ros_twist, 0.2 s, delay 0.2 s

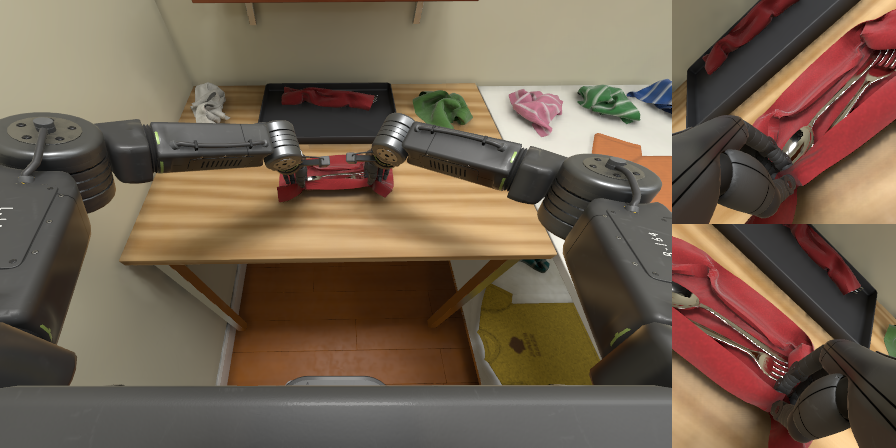R 596 -86 892, -18 3 -98, 98 4 -18, 0, tips 13 40 101, 19 48 105, 3 47 104, -11 43 102, -24 45 92. L 586 82 891, -17 -5 -98, -98 -4 17, 0, tips 13 -42 100, 18 -51 105, 3 -48 104, -10 -45 102, -23 -47 92. Base. Head 0 57. Camera 125 0 1436, 54 0 -84, 0 -100 0

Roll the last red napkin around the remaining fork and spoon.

right_twist: {linear: {x: 0.052, y: 0.005, z: 0.007}, angular: {x: 0.05, y: 0.15, z: 0.00}}
right_gripper: {position: 0.000}
right_thumb: {thumb_x: 0.000, thumb_y: 0.000, thumb_z: 0.000}
right_index: {index_x: 0.000, index_y: 0.000, index_z: 0.000}
right_middle: {middle_x: 0.000, middle_y: 0.000, middle_z: 0.000}
right_ring: {ring_x: 0.000, ring_y: 0.000, ring_z: 0.000}
right_little: {little_x: 0.000, little_y: 0.000, little_z: 0.000}
left_twist: {linear: {x: 0.044, y: 0.000, z: 0.005}, angular: {x: -0.02, y: 0.21, z: 0.04}}
left_gripper: {position: 0.000}
left_thumb: {thumb_x: 0.000, thumb_y: 0.000, thumb_z: 0.000}
left_index: {index_x: 0.000, index_y: 0.000, index_z: 0.000}
left_middle: {middle_x: 0.000, middle_y: 0.000, middle_z: 0.000}
left_ring: {ring_x: 0.000, ring_y: 0.000, ring_z: 0.000}
left_little: {little_x: 0.000, little_y: 0.000, little_z: 0.000}
cmd_vel: {linear: {x: 0.000, y: 0.000}, angular: {z: 0.00}}
head: {pan: 0.00, tilt: 0.00}
